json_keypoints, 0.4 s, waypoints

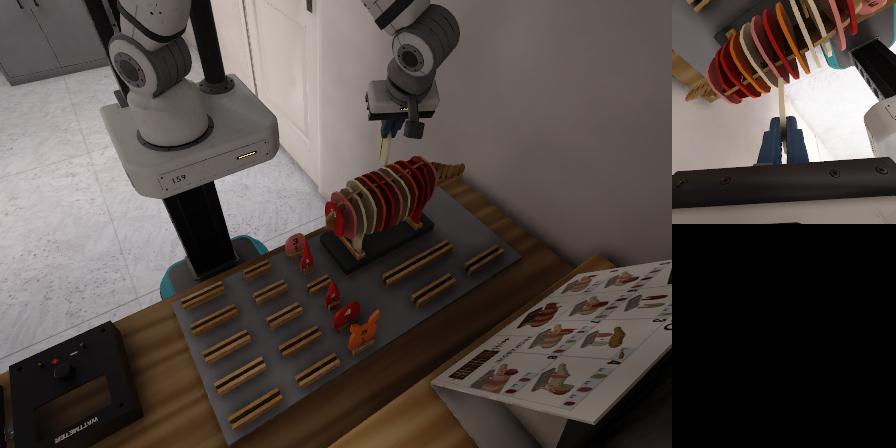R 404 322 1083, -38 17 -91, -43 -90 1, 5. Base. Camera 853 -107 1495, -55 38 -74, 55 84 3
{"arm": {"points": [449.3, 300.7, 1192.2, 409.2, 332.7, 1083.0, 398.5, 310.3, 1083.2]}, "base": [0.0, 0.0, 0.000]}

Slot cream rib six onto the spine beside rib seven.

{"arm": {"points": [480.0, 453.3, 1175.1, 430.1, 466.1, 1066.2, 428.9, 446.0, 1066.3]}, "base": [-0.1, 0.0, 0.000]}
